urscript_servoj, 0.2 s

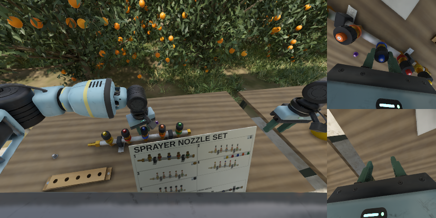R joints 96 80 -79 104 88 -90 24, 418 -479 167, 0 0 -100, 1 100 0, 51. L joints 106 28 -100 104 86 -80 104, 450 96 109, 0 0 -100, -46 89 0, 34. Torso joints 468. Base. Camera 153 0 568, 69 0 -72, 0 -100 0
servoj([1.6813, 1.4022, -1.3714, 1.8204, 1.5316, -1.5713, 0.4214]) # right
rq_move(138) # right
servoj([1.8572, 0.4866, -1.7397, 1.8084, 1.4935, -1.4018, 1.8133]) # left
rq_move(177) # left
set_torso([0.468])
set_base([0.000, 0.000, 0.0000])

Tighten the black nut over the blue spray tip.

servoj([1.6801, 1.4018, -1.3723, 1.8202, 1.5312, -1.5704, 0.4215]) # right
servoj([1.8662, 0.4860, -1.7532, 1.8098, 1.4982, -1.3892, 1.3854]) # left
rq_move(200) # left
set_base([0.000, 0.000, 0.0002])
